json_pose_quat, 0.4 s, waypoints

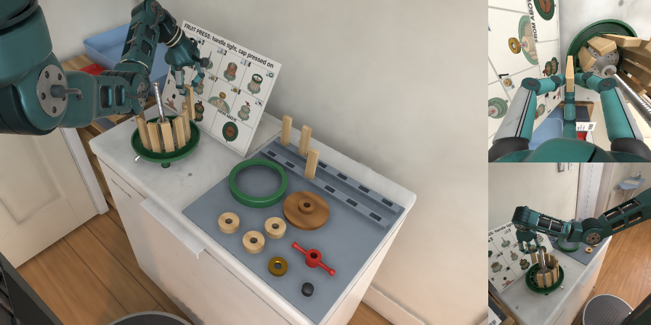R 498 386 175, 0 -2 -100, -95 30 -1, 9, tips 0 -13 151, 13 7 151, -9 5 151. Base. Camera 88 -459 789, 42 57 -71, 81 -59 1
{"arm": {"position": [0.498, 0.386, 0.175], "rotation": [0.004, 0.593, -0.805, 0.010], "gripper": 0.009, "thumb": [0.000, -0.013, 0.151], "index": [0.013, 0.007, 0.151], "middle": [-0.009, 0.005, 0.151]}, "base": [0.000, 0.000, 0.000]}

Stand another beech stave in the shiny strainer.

{"arm": {"position": [0.478, 0.400, 0.168], "rotation": [0.002, 0.593, -0.805, 0.008], "gripper": 0.000, "thumb": [0.000, -0.007, 0.148], "index": [0.004, 0.003, 0.147], "middle": [-0.002, 0.001, 0.147]}}
